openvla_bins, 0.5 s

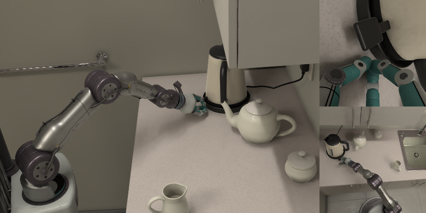R 162 4 1604, 72 17 68, 70 -12 -71, 0, tips 0 -8 124, 1 1 121, -7 4 125. Camera 913, -9 -84 -54

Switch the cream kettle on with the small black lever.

135 125 140 133 128 127 0 128 128 128 128 128 128 127 128 128
